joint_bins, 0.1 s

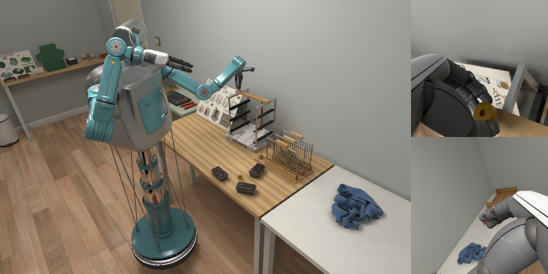R joints 85 52 -22 121 77 -93 103, 419 -196 1549, 35 80 -49, 92 -39 1, 96, tips 15 -12 123, 21 106 124, 4 106 125. L joints 46 13 41 82 -59 -103 53, 377 613 1138, 1 0 -100, 48 -88 0, 21, tips 15 -26 124, 24 -61 125, 5 -62 125. Torso joints 494. Base. Camera 952 -1103 1871, -38 76 -52, 91 40 -8

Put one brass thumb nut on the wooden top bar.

128 128 128 128 128 128 128 255 128 128 128 128 128 128 128 128 128 126 127 129 130 130 130 125 15 128 128 128 128 128 128 128 128 128 128 128 128 128
